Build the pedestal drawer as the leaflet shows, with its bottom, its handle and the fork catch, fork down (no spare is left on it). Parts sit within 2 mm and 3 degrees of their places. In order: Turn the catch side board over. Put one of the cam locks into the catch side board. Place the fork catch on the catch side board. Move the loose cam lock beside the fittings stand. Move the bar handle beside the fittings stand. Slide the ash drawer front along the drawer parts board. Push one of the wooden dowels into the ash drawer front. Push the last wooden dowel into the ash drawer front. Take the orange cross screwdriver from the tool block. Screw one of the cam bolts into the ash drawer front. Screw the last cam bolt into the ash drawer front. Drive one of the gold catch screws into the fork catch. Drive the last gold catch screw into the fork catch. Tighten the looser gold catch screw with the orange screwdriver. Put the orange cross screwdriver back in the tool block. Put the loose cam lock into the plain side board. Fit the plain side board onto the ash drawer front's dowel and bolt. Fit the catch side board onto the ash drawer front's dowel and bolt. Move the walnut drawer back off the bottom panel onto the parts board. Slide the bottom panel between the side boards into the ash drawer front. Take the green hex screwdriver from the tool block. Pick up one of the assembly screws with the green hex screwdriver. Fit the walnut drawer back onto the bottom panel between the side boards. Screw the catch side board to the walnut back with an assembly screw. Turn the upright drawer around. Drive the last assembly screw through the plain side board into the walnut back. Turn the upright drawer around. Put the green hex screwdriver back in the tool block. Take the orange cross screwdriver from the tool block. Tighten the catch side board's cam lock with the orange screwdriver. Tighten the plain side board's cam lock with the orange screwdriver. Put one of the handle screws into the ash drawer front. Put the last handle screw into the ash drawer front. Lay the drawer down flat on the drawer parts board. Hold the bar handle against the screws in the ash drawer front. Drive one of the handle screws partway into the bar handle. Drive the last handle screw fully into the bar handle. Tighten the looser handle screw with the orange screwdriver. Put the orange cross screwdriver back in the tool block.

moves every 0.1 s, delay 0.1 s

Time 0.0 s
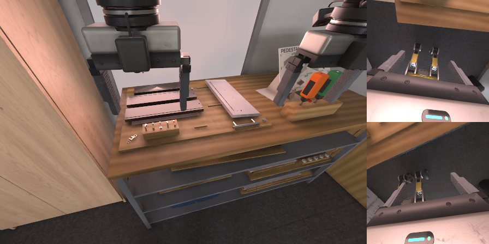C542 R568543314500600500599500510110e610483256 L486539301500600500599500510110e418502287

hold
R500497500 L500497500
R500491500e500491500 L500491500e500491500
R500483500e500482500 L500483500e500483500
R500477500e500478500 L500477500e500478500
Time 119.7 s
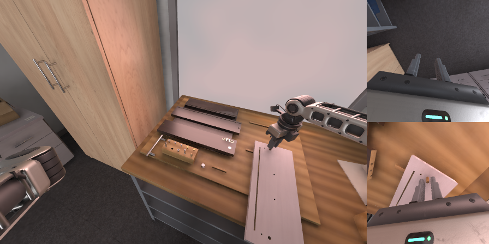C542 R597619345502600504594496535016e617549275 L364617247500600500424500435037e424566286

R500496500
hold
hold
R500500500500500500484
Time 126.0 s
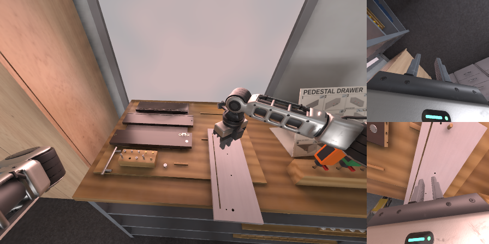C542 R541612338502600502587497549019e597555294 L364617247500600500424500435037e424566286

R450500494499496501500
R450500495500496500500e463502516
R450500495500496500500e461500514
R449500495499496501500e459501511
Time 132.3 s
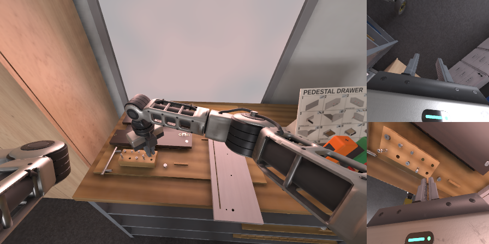C542 R472610329500600500576500565006e542556304 L363592245493595470417477449044e430561291

R538498477500500500500 L499452496483507502500
R541501475e546506500 L498452496483507502500
R543503473500500499500 L498452496482506503500
R543504473 L499452496482506503500
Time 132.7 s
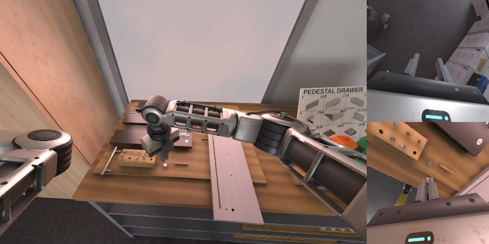C542 R487608320500600501576500565006e557559305 L363573243486586450414465463044e431559292

R543505473500500499500 L499452497483505504500
R543504474 L498452497483503505500
R543504473500500500500 L498452497482502505500e493501498
R543503474 L499452497482502505500
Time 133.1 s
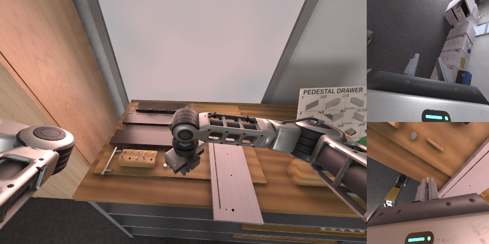C542 R505610308500600502576498565006e577561301 L362551242477569431415452480044e431557293

R543503474500500499500 L499452498482502506500
R543503474 L499452498483502506500
R543504473500500500500 L499452498483502506500
R541504475501500500500 L501453499482502506500
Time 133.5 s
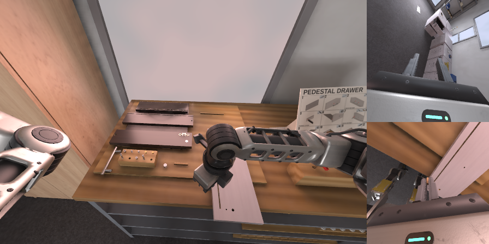C542 R525611297500600503576498565006e596561291 L362530241470546416419442497044e428557292

R535506479 L508461504482501506500e498509496
R527510484 L516471509483501507500e504518494
R516514491 L526482515483500507500e513526492
R507516497 L535491519484498508500e519531489
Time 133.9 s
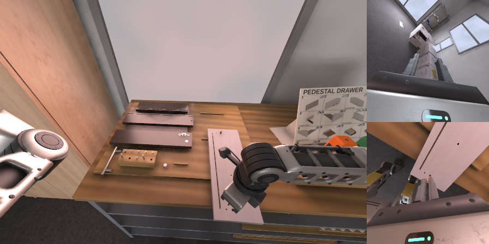C542 R540614287500600504576497565006e612557279 L365512243465519408425436515044e427560291

R502514499 L539495522485497509500e519532486
R500509500 L541496522485496509500
L542496522485494510500
R500501500 L542496523486493510500
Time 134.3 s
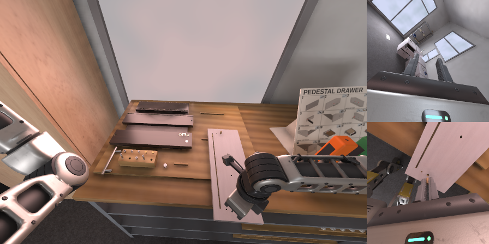C542 R542620286501600504576497565006e613558276 L382509252467492406433432529044e436573285

L543496524486494510500
L543496524486494511500e507518485
L543496524486494511500e503516485
L543497525486493510500
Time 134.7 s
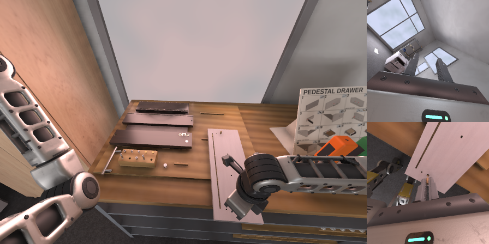C542 R542620286500600504576497565006e613558276 L401507262479467408441429539044e441582279

L543497525486493510500
L544497525486493511500
L544497525488493512500
L544497525489492512500e494504495
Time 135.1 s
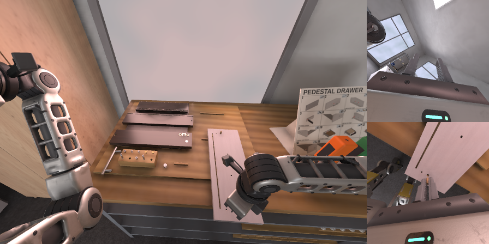C542 R542620286501600504576497565006e613559276 L420506273494446416448430549044e443588273

L544498525491490513500e487502497
L544499525493489514500e488499501
L545499525494489514500e492496504
L545499526493489514500
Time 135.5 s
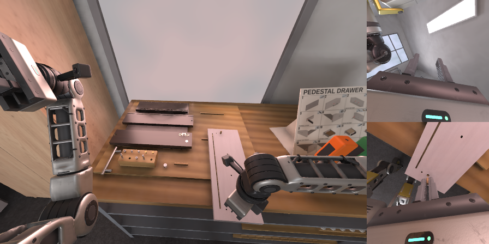C542 R542620286501600504576497565006e613558276 L443505286519435426456427552044e440588273

L545499526493489514500
L545499526494488514500
L544500526494488514500
L544500526494489514500
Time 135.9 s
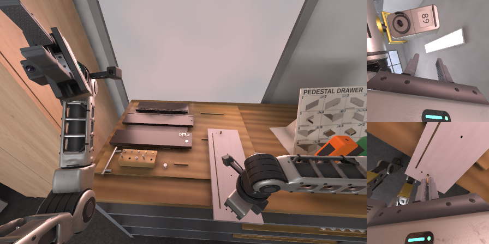C542 R542620286501600504576497565006e613558276 L460505295541435436462424553044e439586275

L544500526494489514500
L544501526496489514500
L543501526499489515500
L542501526501489515500
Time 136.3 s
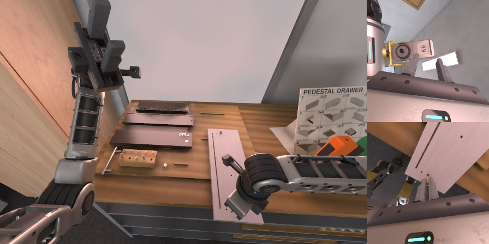C542 R542620286501600504576497565006e613558276 L480506307563441449470421554044e438582278

L542502525503489515500
L542502525504489515500
L541502525504489515500
L541502525504489515500
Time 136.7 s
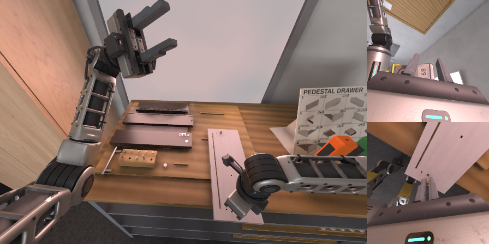C542 R542620286501600504576497565006e613558276 L499507318582460459481414546044e439574285

L541502525504489515500
L541502526504489515500
L540502526504489516500
L539502525504490515500
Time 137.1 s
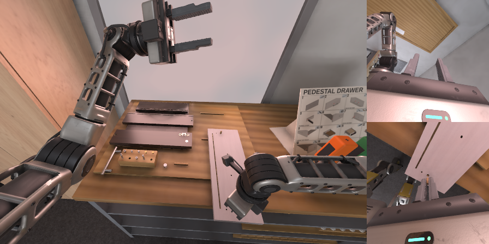C542 R542620286501600504576497565006e613558276 L517509328594482471494408539044e441562292

L539502525505490515500
L538503525507491515500
L535504523508492514500
L530507520509493514500
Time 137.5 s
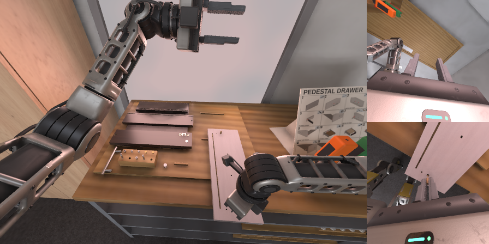C542 R542620286501600504576497565006e613558276 L536511340598509485513406531044e450543298

L521517516511494514500
L512527511512495514500
L505536506512496513500
L500540503512497513500
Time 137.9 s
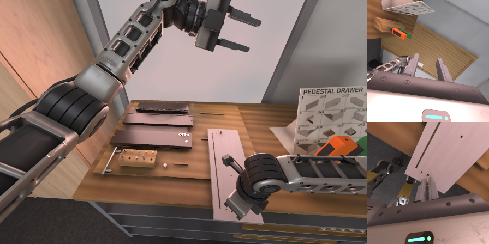C542 R542620286500600504576497565006e613558276 L544519346596529495529406519044e454538298

L498543502512497514500
L498543502512497514500
L499543502512497513500
L499543503512497513500
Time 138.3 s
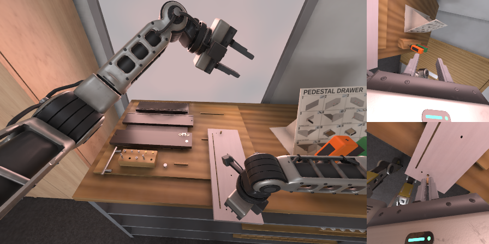C542 R542620286500600504576497565006e613558276 L544537347588548506548412503044e450542298

L498542503512498514500
L498541503512499513500
L498540502513500512500
L498540502513502512500
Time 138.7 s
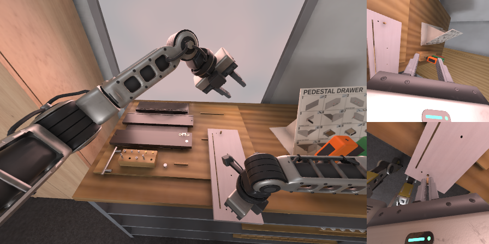C542 R542620286501600504576497565006e613558276 L543558348575563521566426488044e446547297

L498539502513503512500
L498538502514503512500
L498537501514503512500
L498537501513504512500
